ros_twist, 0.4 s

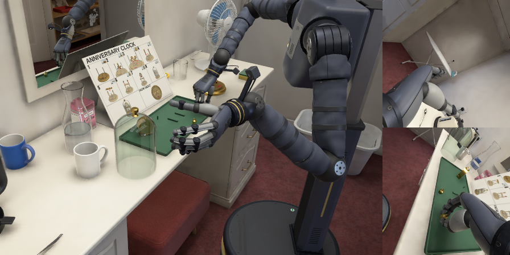R 409 -191 45, 0 0 -100, 65 76 0, 8, tips 15 35 125, 24 58 125, 7 59 126, -10 41 58, -21 41 53. L 448 562 389, 97 20 12, 19 -98 10, 96, tips 15 12 123, 21 -106 124, 4 -106 125, -13 -107 122, -28 -104 102. Camera 373 1229 762, 5 -86 -51, -99 -9 5

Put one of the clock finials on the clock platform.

right_twist: {linear: {x: -0.017, y: -0.148, z: 0.085}, angular: {x: 0.00, y: -0.03, z: -0.30}}
right_gripper: {position: 0.000}
right_thumb: {thumb_x: 0.003, thumb_y: 0.005, thumb_z: 0.000}
right_index: {index_x: 0.000, index_y: 0.000, index_z: 0.000}
right_middle: {middle_x: 0.000, middle_y: -0.003, middle_z: -0.002}
right_ring: {ring_x: 0.000, ring_y: 0.000, ring_z: 0.000}
right_little: {little_x: -0.001, little_y: 0.002, little_z: -0.003}
left_twist: {linear: {x: 0.000, y: 0.000, z: 0.000}, angular: {x: 0.00, y: 0.00, z: 0.00}}
left_gripper: {position: 0.096}
left_thumb: {thumb_x: 0.000, thumb_y: 0.000, thumb_z: 0.000}
left_index: {index_x: 0.000, index_y: 0.000, index_z: 0.000}
left_middle: {middle_x: 0.000, middle_y: 0.000, middle_z: 0.000}
left_ring: {ring_x: 0.000, ring_y: 0.000, ring_z: 0.000}
left_little: {little_x: 0.000, little_y: 0.000, little_z: 0.000}
